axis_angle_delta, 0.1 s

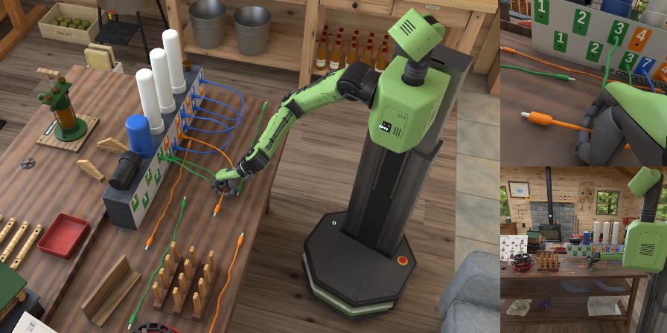R 428 -471 804, 33 3 -94, 24 -97 5, 0, tips 18 35 106, 19 51 108, 6 45 63, -10 43 55. Base. Camera 1309 283 2345, -53 -37 -76, -58 82 0

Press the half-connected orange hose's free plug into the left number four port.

position: 0.0 0.0 0.0; rotation: 0.89 0.42 0.17 0.2; gripper: 0.0; thumb: 0.0 0.2 -0.1; index: 0.1 0.0 -0.2; middle: 0.0 -0.1 0.2; ring: 0.0 -0.1 0.3
base: 0.0 0.0 0.0
